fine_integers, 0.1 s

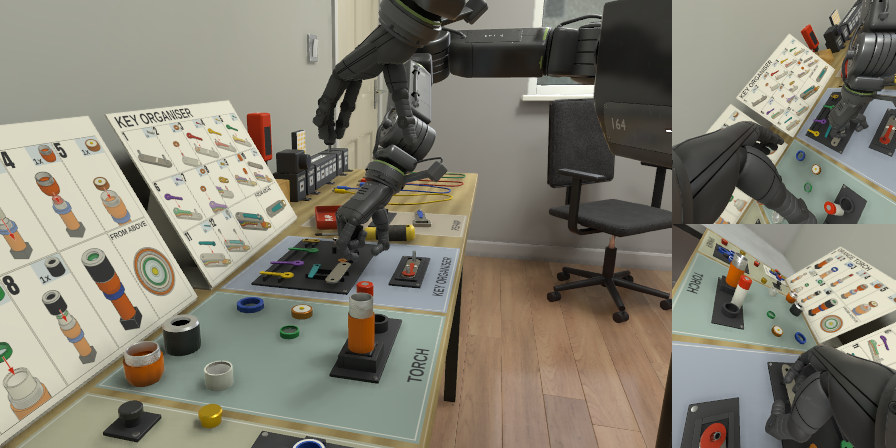R 519 -61 36, -3 4 -100, 91 42 -1, 14, tips 14 21 90, 14 58 92, 6 37 62, -9 33 56, -18 33 50. L 541 93 242, 0 0 -100, -72 70 0, 81, tips 13 10 103, 18 -89 104, 3 -90 105, -11 -90 102, -24 -88 86. Base. Camera 661 693 307, -12 -95 -27, -99 13 -1
51948,-6052,3553,-16721,-25998,-228,1410,1410,2069,9041,1412,5819,9197,551,3659,6191,-861,3348,5565,-1847,3301,4962,54077,9263,24215,12248,-28909,-30,8060,1262,1036,10329,1774,-8905,10425,336,-8955,10525,-1055,-9011,10210,-2367,-8788,8574,0,0,0

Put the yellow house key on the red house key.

57145,-6560,3788,-12463,-28480,-206,1408,1413,2059,9041,1413,5825,9193,552,3661,6201,-866,3345,5558,-1829,3296,4968,54067,9290,24229,12245,-28908,-35,8060,1262,1036,10329,1774,-8905,10425,336,-8955,10524,-1055,-9011,10210,-2367,-8788,8574,-3,-1,3
